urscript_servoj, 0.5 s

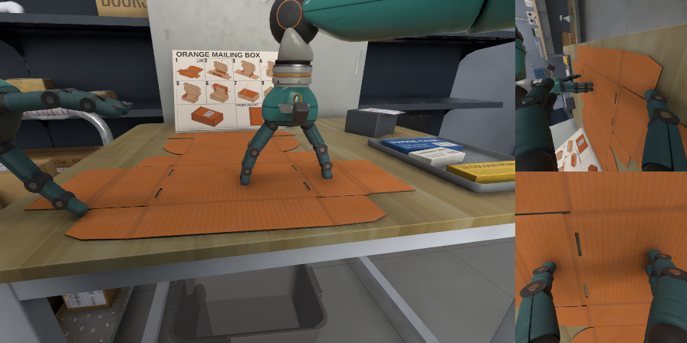R joints 103 48 -70 88 82 -87 -28, 562 -101 16, 1 1 -100, -1 100 1, 126, tips 0 -76 145, 12 74 147, -12 74 147. L joints 50 74 -23 107 126 -58 -69, 473 165 80, 2 -86 -51, 1 51 -86, 126, tips 0 74 146, 12 -74 147, -12 -74 147. Torso joints 337. Base. Head -6 22. Camera 180 -10 175, 92 -10 -37, -10 -99 0
servoj([1.7950, 0.8461, -1.2223, 1.5391, 1.4315, -1.5121, -0.4929]) # right
rq_move(0) # right
set_thumb([0.000, -0.076, 0.145]) # right
set_index([0.012, 0.074, 0.147]) # right
set_middle([-0.012, 0.074, 0.147]) # right
servoj([0.8723, 1.2943, -0.4066, 1.8634, 2.1955, -1.0126, -1.2093]) # left
rq_move(0) # left
set_thumb([0.000, 0.074, 0.146]) # left
set_index([0.012, -0.074, 0.147]) # left
set_middle([-0.012, -0.074, 0.147]) # left
set_torso([0.337])
set_base([0.000, 0.000, 0.0000])
set_head([-0.1037, 0.3829])

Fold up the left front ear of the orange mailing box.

servoj([1.7851, 0.8350, -1.2337, 1.5259, 1.4225, -1.5049, -0.4954]) # right
set_thumb([0.000, -0.073, 0.146]) # right
set_middle([-0.012, 0.075, 0.147]) # right
servoj([0.9003, 1.2744, -0.4323, 1.8821, 2.1602, -0.9943, -1.1628]) # left
set_thumb([0.000, 0.079, 0.143]) # left
set_base([0.000, 0.000, 0.0001])
